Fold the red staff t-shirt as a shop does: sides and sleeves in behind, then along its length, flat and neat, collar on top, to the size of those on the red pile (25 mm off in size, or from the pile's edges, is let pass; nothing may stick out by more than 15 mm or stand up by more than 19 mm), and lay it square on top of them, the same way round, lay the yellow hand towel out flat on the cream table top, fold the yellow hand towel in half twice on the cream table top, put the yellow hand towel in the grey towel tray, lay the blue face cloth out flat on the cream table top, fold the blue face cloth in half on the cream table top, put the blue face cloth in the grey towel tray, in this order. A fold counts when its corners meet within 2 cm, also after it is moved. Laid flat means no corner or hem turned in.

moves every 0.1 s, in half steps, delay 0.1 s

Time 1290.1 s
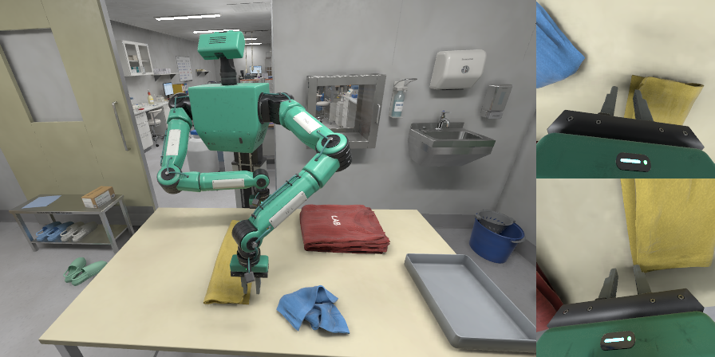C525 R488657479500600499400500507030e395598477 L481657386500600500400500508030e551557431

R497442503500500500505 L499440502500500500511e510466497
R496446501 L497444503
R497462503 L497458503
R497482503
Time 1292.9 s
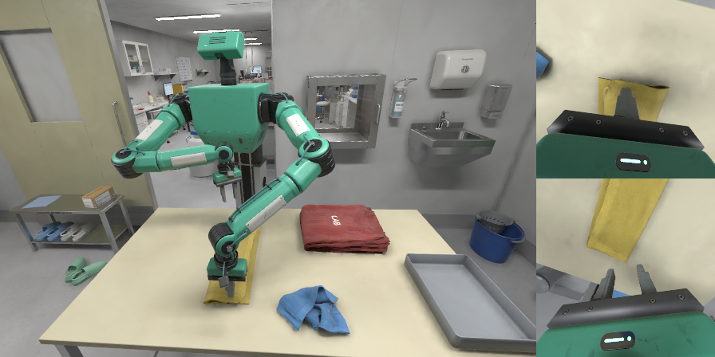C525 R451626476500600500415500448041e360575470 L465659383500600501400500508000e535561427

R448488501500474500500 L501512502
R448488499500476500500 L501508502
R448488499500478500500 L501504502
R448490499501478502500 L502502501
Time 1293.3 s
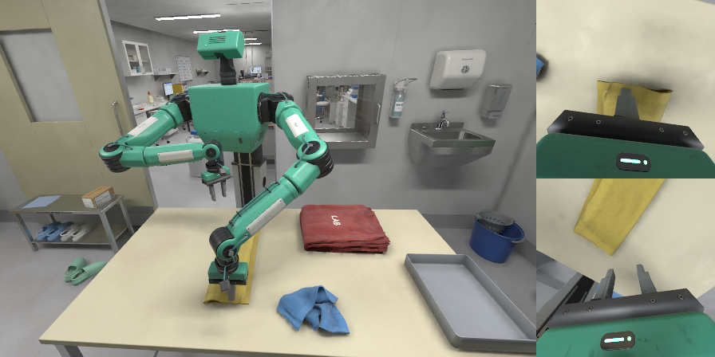C525 R439623475500600500428500431041e345569475 L466662382500600501400500507000e534563427

R446490499501478502500 L507500502
R446490499500478500500 L513500500
R446490499498478501500 L515498500
R448492501498480501500 L515498502
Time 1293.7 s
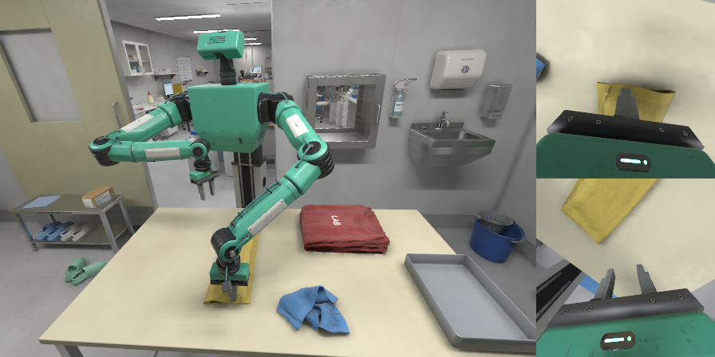C525 R428621475500600500439500421041e336565479 L467663382500600501400500508000e535563428

R448492501500480500500 L515500502
R448492499500480500500 L515500502
R448492499500480500500 L513498500
R446494499500480500500 L511500501
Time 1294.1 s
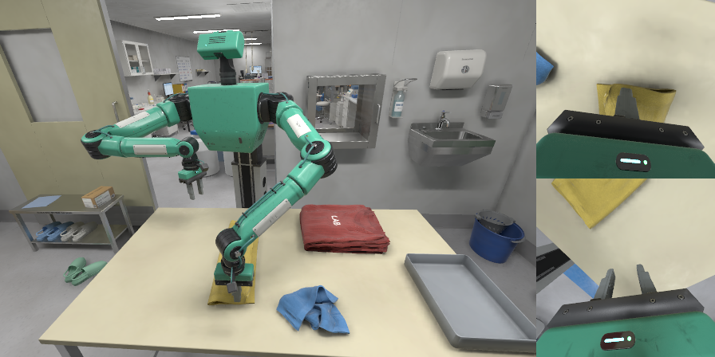C525 R415619474500600499454499411041e323559489 L471663382500600501400500507000e538563428

R448494499501482502500 L511500501
R450494500501482502500 L511500501
R452494499500482500500 L511500501
R458496500500486500500 L507500502
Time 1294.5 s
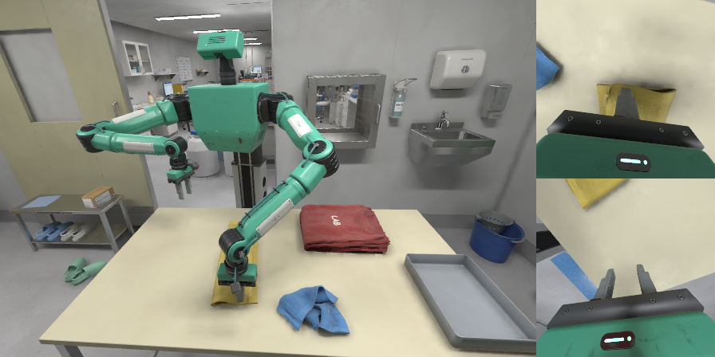C525 R405618474500600500466500406041e316556496 L473663382500600501400500507000e540563429

R469496501500490500500 L505498503
R479498500500492500500
R488498501 L502500501
R494498502
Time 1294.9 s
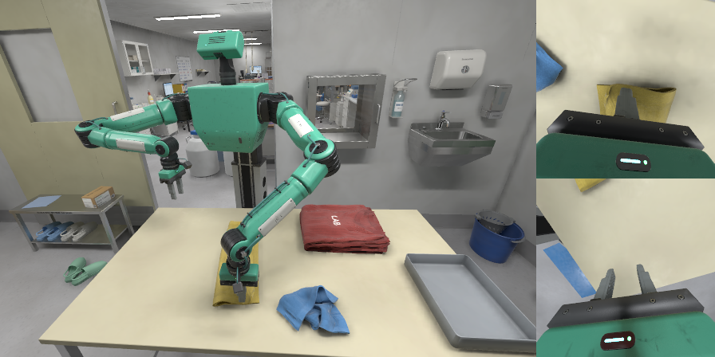C525 R398618473500600500475500403041e310554503 L474663382500600501400500507000e541563429

hold
hold
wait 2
R502500501
hold
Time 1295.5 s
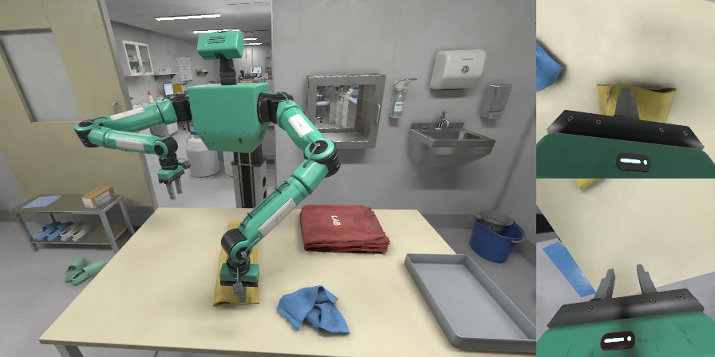C525 R397618473500600500475500403041e310554504 L474663382500600501400500507000e541563429

R502498501
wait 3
L501500502
L502502501
L502504501
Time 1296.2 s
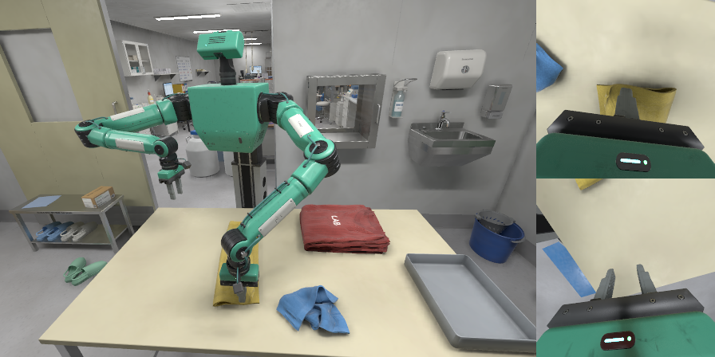C525 R397618473500600500475500403041e310554503 L474663382500600501400500507000e541563429

hold
L501502502
L501504502
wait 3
L502494501
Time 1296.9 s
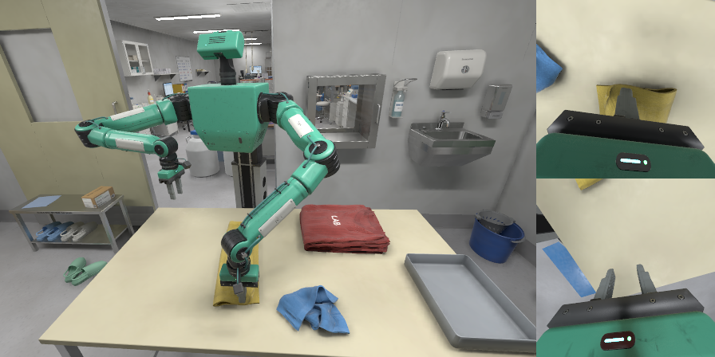C525 R397618473500600500475500403041e310554503 L474664382500600501400500507000e540563429

L504482501500500500510
L504470501498498499506
L503462503498496499514
L500460506500492500500
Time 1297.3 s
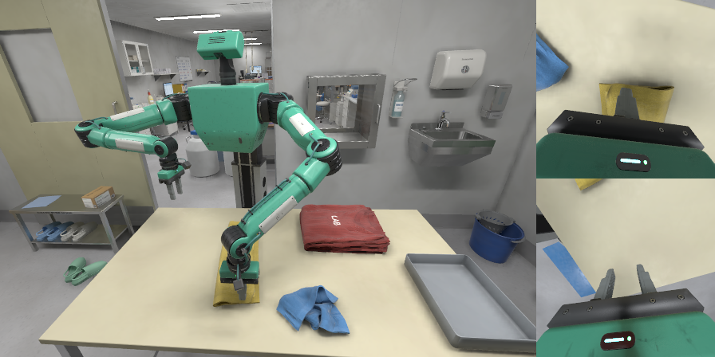C525 R397618473500600500475500403041e310554503 L475658382501600500400501506000e543560429

L498460509500486500524
L495462512500484500500
L496464514500484500515
L496468514500486500500
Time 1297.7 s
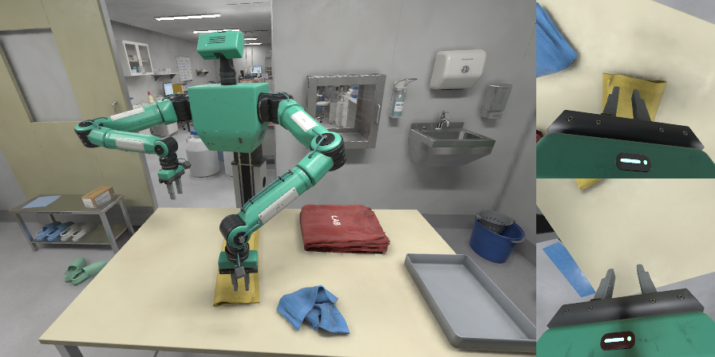C525 R397618473500600500475500403041e310554503 L474651383500600500400500496030e545557429

L495474512500490500500
L496484507
hold
hold
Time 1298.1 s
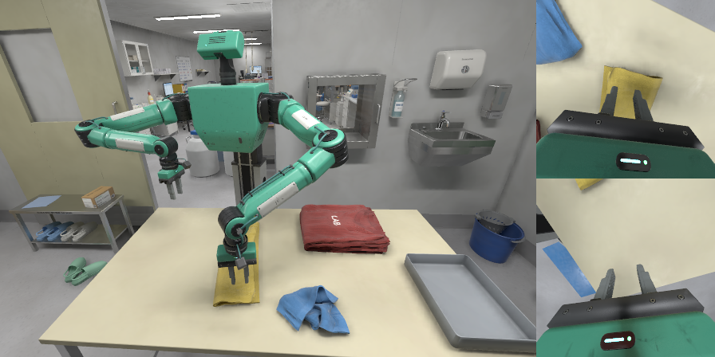C525 R397618473500600500475500403041e310554503 L473647385500600500400500490030e547555429

hold
hold
hold
L502500501
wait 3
L504504501500500500495
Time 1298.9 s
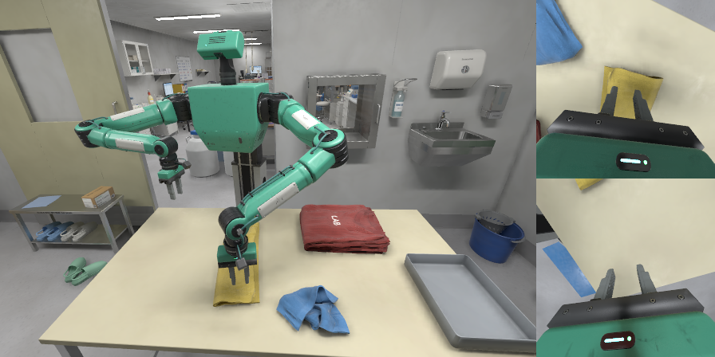C525 R397618473500600500475500403041e310554503 L473647385501600500400500491030e547555429

L508510498500500500486e493502498
L511518495500502500500
L510520493500502500492
L511524495499502498500
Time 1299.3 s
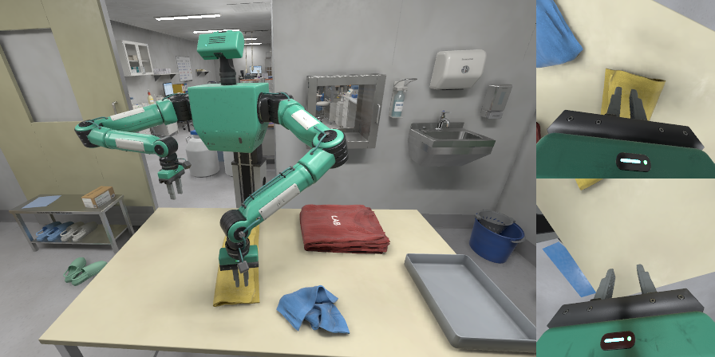C525 R397618473500600500475500403041e310554503 L475650384500600500400500491016e546555429

L509526495499502498495
L506528500
L504526501500502500500
L502526501
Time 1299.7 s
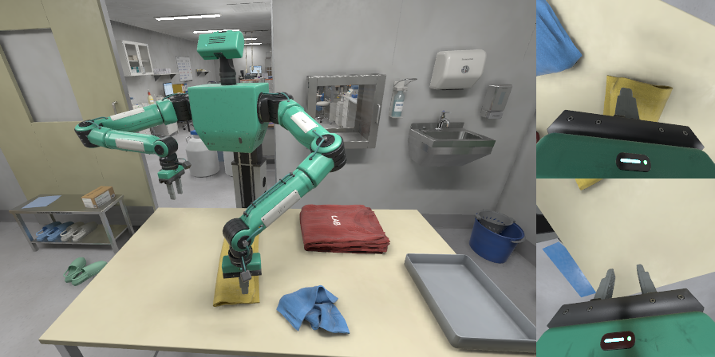C525 R397618473500600500475500403041e310554503 L477656383501600500400501492000e545559429

L501526502
L501522502
L501516502
L501508502
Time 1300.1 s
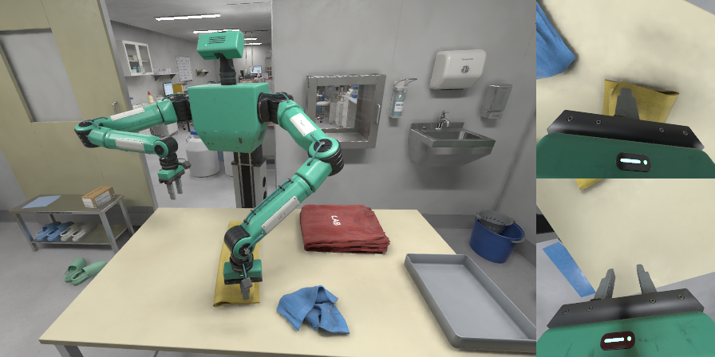C525 R397618473500600500475500403041e310554503 L477662382501600500400501493000e543563430

hold
L499498502
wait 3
L501500502
L501502502
